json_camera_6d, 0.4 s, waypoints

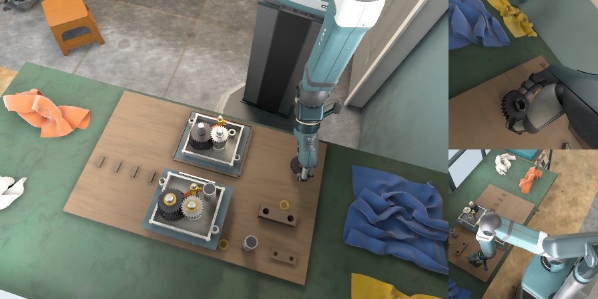R 227 45 858, -3 40 91, 1 91 -40, 49, tips 15 13 124, 24 78 125, 6 77 125. Base. Camera 858, 3 -40 -92
{"arm": {"position": [0.227, 0.045, 0.858], "rotation": [1.000, 0.001, 0.031, 0.011, 0.915, -0.404], "gripper": 0.049, "thumb": [0.015, 0.013, 0.124], "index": [0.024, 0.078, 0.125], "middle": [0.006, 0.077, 0.125]}, "base": [0.000, 0.000, 0.000]}

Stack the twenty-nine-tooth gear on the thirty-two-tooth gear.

{"arm": {"position": [0.096, -0.025, 0.791], "rotation": [0.958, 0.272, -0.091, -0.285, 0.874, -0.394], "gripper": 0.034, "thumb": [0.016, 0.031, 0.121], "index": [0.023, 0.068, 0.124], "middle": [0.006, 0.069, 0.123]}, "base": [0.000, 0.000, 0.000]}
